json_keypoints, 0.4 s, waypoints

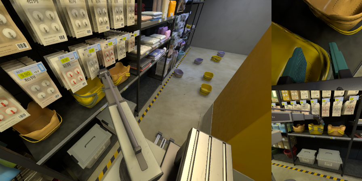R 698 -434 1136, 58 -46 -67, -72 -67 -17, 42. Base. Head -57 41. Camera 1 99 1679, 41 -64 -65, -84 -54 0
{"arm": {"points": [627.4, -379.2, 1217.0, 719.8, -413.0, 1141.6, 675.2, -454.8, 1131.2]}, "base": [0.0, 0.0, 0.000], "head": [-1.001, 0.711]}

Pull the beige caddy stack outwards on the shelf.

{"arm": {"points": [598.0, -381.6, 1228.7, 704.4, -412.0, 1172.9, 667.4, -460.9, 1163.5]}}
